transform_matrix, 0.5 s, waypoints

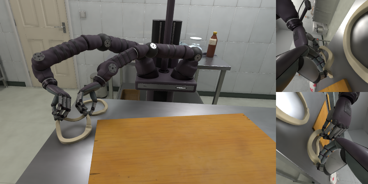R 702 -537 67, 64 3 -77, 7 99 10, 5, tips 15 30 140, 21 50 141, 4 48 140, -13 43 136, -27 46 121. L 655 -420 66, 66 14 -74, -31 95 -10, 4, tips 15 -32 139, 21 -52 141, 4 -50 140, -13 -46 136, -27 -49 121. Camera 1324 -160 548, -88 -3 -47, -5 100 3
right matrix: -0.763 0.068 0.643 0.702 0.116 0.993 0.032 -0.537 -0.636 0.099 -0.765 0.067; gripper: 0.005; thumb: 0.015 0.030 0.140; index: 0.021 0.050 0.141; middle: 0.004 0.048 0.140; ring: -0.013 0.043 0.136; little: -0.027 0.046 0.121
left matrix: -0.684 -0.311 0.660 0.655 -0.295 0.945 0.140 -0.420 -0.667 -0.099 -0.738 0.066; gripper: 0.004; thumb: 0.015 -0.032 0.139; index: 0.021 -0.052 0.141; middle: 0.004 -0.050 0.140; ring: -0.013 -0.046 0.136; little: -0.027 -0.049 0.121

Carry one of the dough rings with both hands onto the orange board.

right matrix: -0.755 0.087 0.650 0.723 0.123 0.992 0.011 -0.504 -0.644 0.089 -0.760 0.176; gripper: 0.000; thumb: 0.015 0.032 0.140; index: 0.021 0.048 0.140
left matrix: -0.716 -0.253 0.650 0.683 -0.254 0.962 0.094 -0.375 -0.650 -0.098 -0.754 0.175; gripper: 0.000; thumb: 0.015 -0.034 0.138; index: 0.021 -0.050 0.140
